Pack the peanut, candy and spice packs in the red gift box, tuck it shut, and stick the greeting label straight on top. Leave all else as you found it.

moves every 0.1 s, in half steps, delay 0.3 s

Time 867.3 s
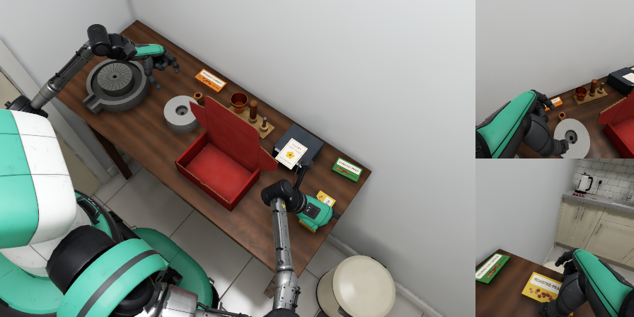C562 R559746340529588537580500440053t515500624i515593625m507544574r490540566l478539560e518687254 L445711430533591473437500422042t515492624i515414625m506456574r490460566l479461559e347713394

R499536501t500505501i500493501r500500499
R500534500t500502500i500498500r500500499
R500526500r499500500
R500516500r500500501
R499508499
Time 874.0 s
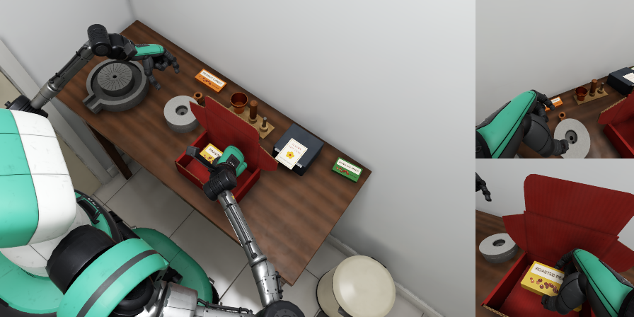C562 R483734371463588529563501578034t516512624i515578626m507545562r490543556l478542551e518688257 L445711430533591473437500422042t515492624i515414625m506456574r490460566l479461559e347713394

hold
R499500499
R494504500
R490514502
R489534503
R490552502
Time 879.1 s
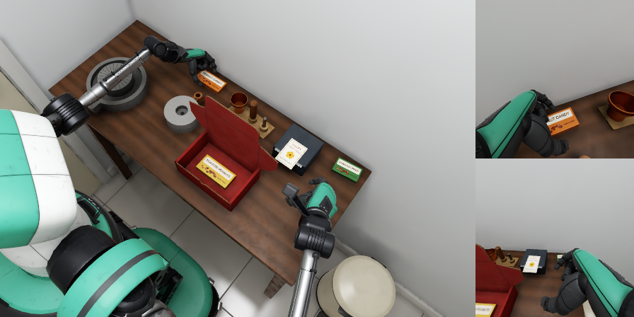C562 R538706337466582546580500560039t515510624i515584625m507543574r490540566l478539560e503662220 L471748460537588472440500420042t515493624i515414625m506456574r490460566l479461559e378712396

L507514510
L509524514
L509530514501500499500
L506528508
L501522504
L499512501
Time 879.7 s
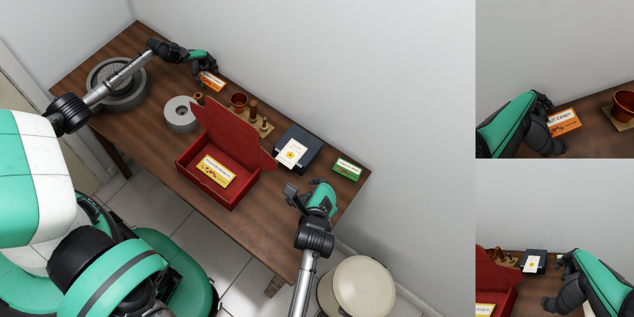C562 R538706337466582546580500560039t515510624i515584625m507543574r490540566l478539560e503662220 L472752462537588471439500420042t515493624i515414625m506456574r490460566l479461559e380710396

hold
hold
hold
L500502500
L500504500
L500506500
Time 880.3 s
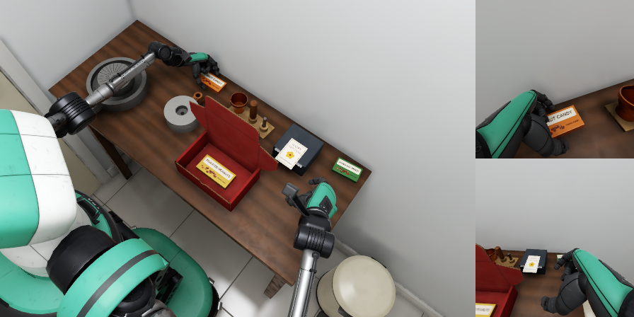C562 R538706337466582546580500560039t515510624i515584625m507543574r490540566l478539560e503662220 L473756463538588472439501420042t515493624i515414625m506456574r490460566l479461559e383710395

L500508500
L500510500
L500508500
L500508500
L500500500
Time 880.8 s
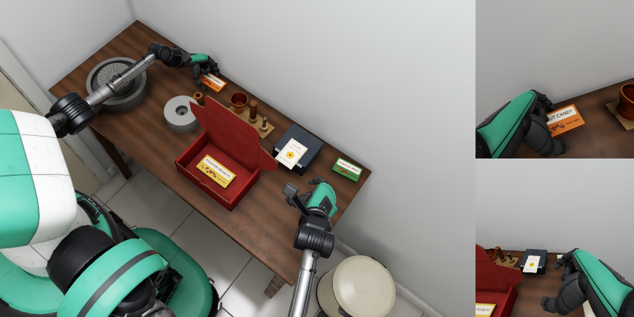C562 R538706337466582546580500560039t515510624i515584625m507543574r490540566l478539560e503662220 L473757463538588472439500420042t515493624i515414625m506456574r490460566l479461559e383710395

hold
hold
hold
hold
hold
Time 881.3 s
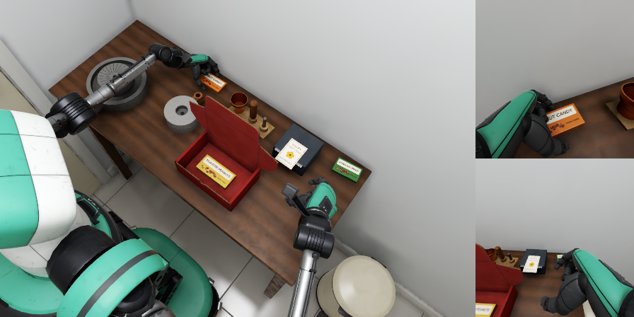C562 R538706337466582546580500560039t515510624i515584625m507543574r490540566l478539560e503662220 L473758463538588472439500420042t515493624i515414625m506456574r490460566l479461559e384710395

L500498500t500494500i500505500
L500496500
Lt500495500i500505500
Lt500496500i500505500
Li500505500
Lt500497500i500505500
Lt500496500i500501500
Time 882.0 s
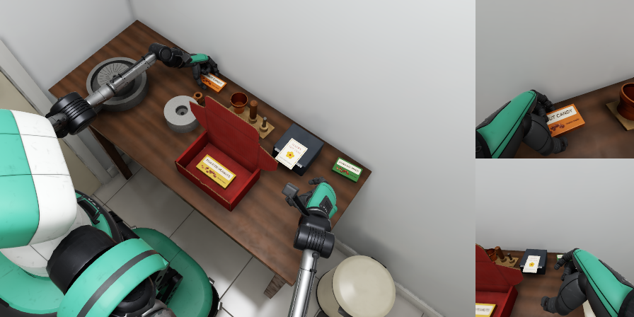C562 R538706337466582546580500560039t515510624i515584625m507543574r490540566l478539560e503662220 L473758463538588472439500420035t515487624i515419625m506456574r490460566l479461559e383710395

Li500504500
L499496499t501490499i501511499m500500497r500500498l500500498
L499490499t501484497i502517497r500500497l501500497
L497482497t501483497i502517497m500500497r500500497
L490466493t501481496i502519496m500500497r500500497l501499497
L481452490t501482497m500500497r500500497
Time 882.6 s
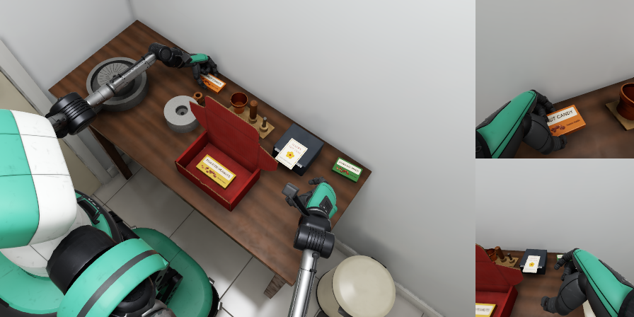C562 R538706337466582546580500560039t515510624i515584625m507543574r490540566l478539560e503662220 L473757463538588472439500420029t515484625i515424626m506456573r490460565l478461558e383710395

L467438491499496499500m500500497r500500497l500500498
L453430488499494499500m500500497r500500497l500500498
L438426487499492499500
L428424485496494499500m500500497r500499498l500499498
L426430478496496499500
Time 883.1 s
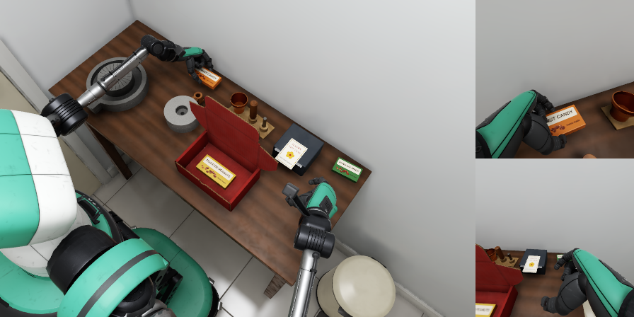C562 R538706337466582546580500560039t515510624i515584625m507543574r490540566l478539560e503662220 L468746461539588473441501419028t515483624i515424625m506456568r490460560l479460554e376712396

L433438466497500497500
L447452446499508496500m500499498r500499499l500499499
L459464427499516496500
L469476409500522497500
L474480397501526496500r499499499
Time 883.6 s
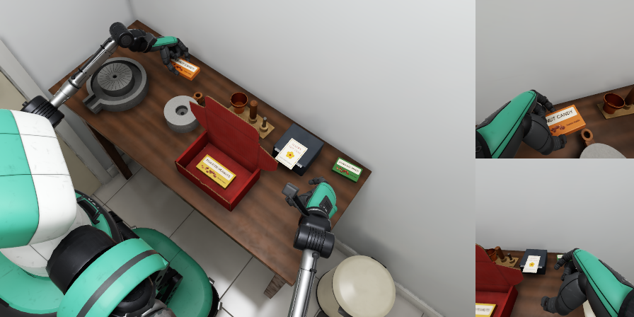C562 R538706337466582546580500560039t515510624i515584625m507543574r490540566l478539560e503662220 L450728455541587474444501417028t515484624i515424625m506456564r490459558l478459552e358714395

L479484393500530494500
L480484391500530494500
L479486393500530494500
L481486393501528496500
L489488397500524497500
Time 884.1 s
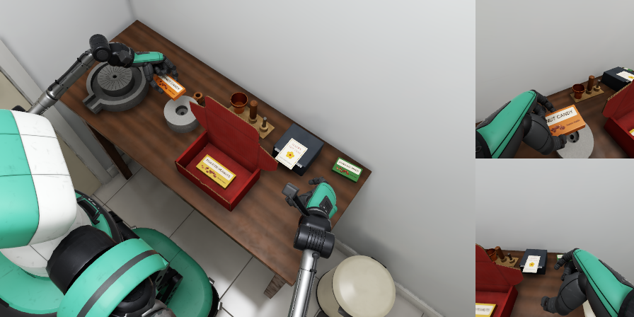C562 R538706337466582546580500560039t515510624i515584625m507543574r490540566l478539560e503662220 L443722430539586467429505430029t515484624i515424625m506455563r490458556l478458551e343717389

L499492401500520497500
L520500411499512499500
L541510420499502501500
L564518431499490504500
L581526439499482504500
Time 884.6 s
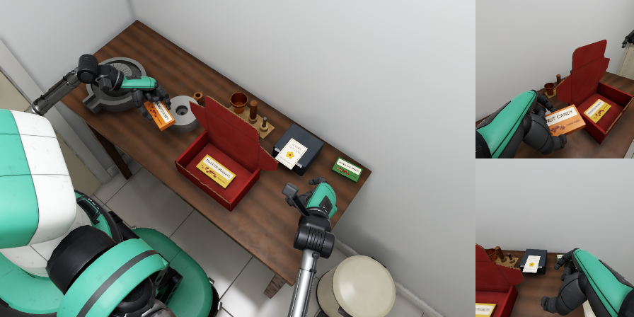C562 R537706337466582546580500560039t515510624i515584625m507543574r490540566l478539560e503662220 L440720403534586461416509446029t515484624i515424625m506455563r490458556l478458551e333719382

L588528444497478506500
L591528444499478507500
L591528444500478506500
L588528444501478504500
L578526451500478506500
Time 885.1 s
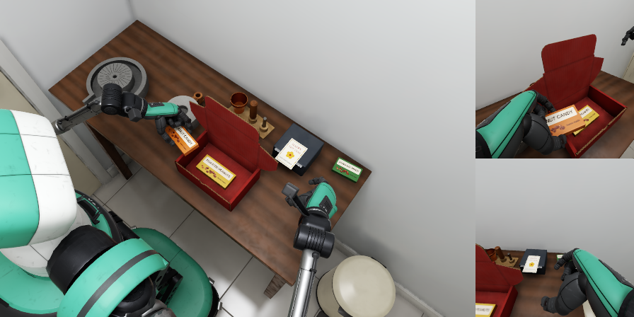C562 R538706337466582546580500560039t515510624i515584625m507543574r490540566l478539560e503662220 L459726386535586464423504436029t515484624i515424625m506455563r490458556l478458551e346726381

L567522459500482506500
L549516470500488503500
L531510480501492501500
hold
L503500497500498500500
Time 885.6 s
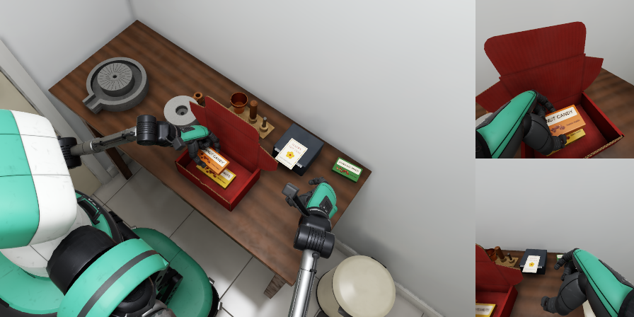C562 R538706337466582546580500560039t515510624i515584625m507543574r490540566l478539560e503662220 L480733373536588470435500424029t515484624i515424625m506455563r490458556l478458551e370732374

hold
hold
L499512501
L500526503
L501546501
L500560500
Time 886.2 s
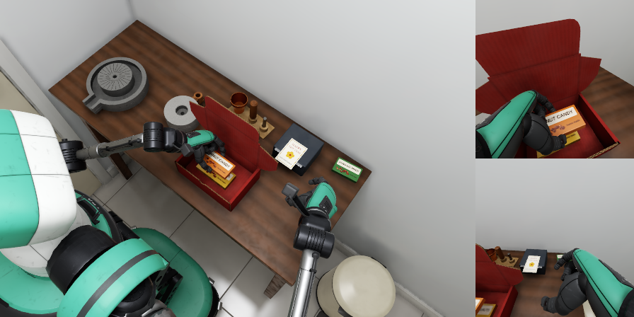C562 R538706337466582546580500560039t515510624i515584625m507543574r490540566l478539560e503662220 L483734371537588471438500422029t515484624i515424625m506455563r490458556l478458551e374732372

L499562499
L499552499
L500536500
L499522501t501486498i502514498
L499510501t500495500i500505500
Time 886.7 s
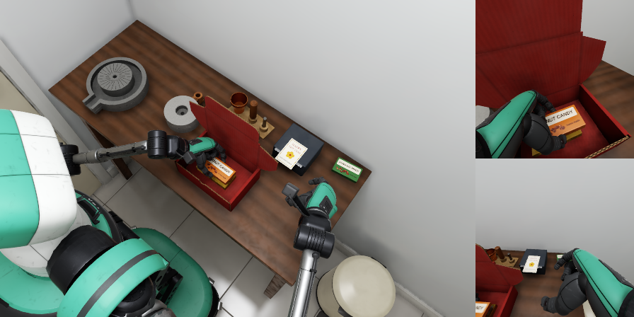C562 R538706337466582546580500560039t515510624i515584625m507543574r490540566l478539560e503662220 L483746371536589471437500422029t515484624i515424625m506455563r490458556l478458551e369734369

Lt500501500i500499500
L500500500t500501500i500499500
Lt500502500i500498500
Lt500502500i500498500
Lt500505500i500495500m500500502r500501501l500501501
